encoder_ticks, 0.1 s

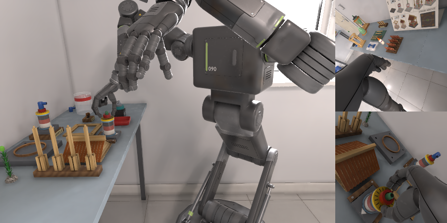R joints -17 124 -20 134 31 -44 120, 341 -420 120, 0 0 -100, 86 -50 0, 41, tips 15 18 124, 24 74 125, 6 75 125, -10 41 63, -22 40 57. L joints 86 21 -52 91 49 -106 51, 550 90 351, 0 0 -100, -100 0 0, 96, tips 15 12 123, 21 -106 124, 4 -106 125, -13 -107 122, -28 -104 102. Torso joints 310. Base. Camera 837 397 419, -71 -64 -31, -66 75 -3
1852,3459,1821,3577,2401,1546,3408,41,15,18,124,24,74,125,6,75,125,-10,41,63,-22,40,57,3024,2285,1460,3086,2608,839,2624,96,15,12,123,21,-106,124,4,-106,125,-13,-107,122,-28,-104,102,310,0,0,2048

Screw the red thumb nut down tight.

1939,3462,1685,3516,2218,1834,3261,40,15,19,124,24,74,125,6,74,125,-10,41,64,-21,39,59,3024,2285,1460,3087,2607,840,2624,96,15,12,123,21,-106,124,4,-106,125,-13,-107,122,-28,-104,102,310,0,0,2048
